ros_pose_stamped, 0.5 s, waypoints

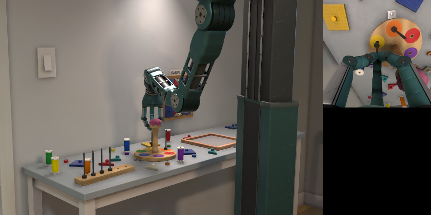R 156 -483 116, 0 0 -100, 23 97 0, 0, tips 0 -7 152, 7 4 152, -8 4 152. Base. Camera 650 1326 481, -28 -95 -15, -96 28 1
pose: {position: {x: 0.1559, y: -0.4832, z: 0.1157}, orientation: {x: 0.114, y: 0.993, z: 0.002, w: 0.000}}
gripper: {position: 0.0000}
thumb: {thumb_x: 0.0000, thumb_y: -0.0070, thumb_z: 0.1517}
index: {index_x: 0.0074, index_y: 0.0043, index_z: 0.1523}
middle: {middle_x: -0.0076, middle_y: 0.0044, middle_z: 0.1520}
base: {forward: 0.0000, left: 0.0000, turn_left: 0.000}

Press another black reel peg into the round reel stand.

pose: {position: {x: 0.1568, y: -0.4823, z: 0.0964}, orientation: {x: 0.115, y: 0.993, z: 0.010, w: -0.003}}
thumb: {thumb_x: 0.0000, thumb_y: 0.0027, thumb_z: 0.1459}
index: {index_x: -0.0067, index_y: -0.0032, index_z: 0.1433}
middle: {middle_x: 0.0051, middle_y: -0.0034, middle_z: 0.1442}
